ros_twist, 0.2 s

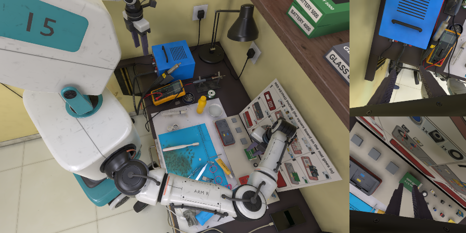R 527 -434 58, -2 2 -100, 9 -100 -2, 23. L 423 259 250, 0 0 -100, 0 -100 0, 60. Base. Camera 82 -364 898, 31 33 -89, 75 -66 2

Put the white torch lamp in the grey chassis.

right_twist: {linear: {x: 0.010, y: -0.204, z: -0.001}, angular: {x: -0.03, y: 0.03, z: -1.38}}
right_gripper: {position: 0.023}
left_twist: {linear: {x: 0.000, y: 0.000, z: 0.000}, angular: {x: 0.00, y: 0.00, z: 0.00}}
left_gripper: {position: 0.060}
cmd_vel: {linear: {x: 0.000, y: 0.000}, angular: {z: 0.00}}
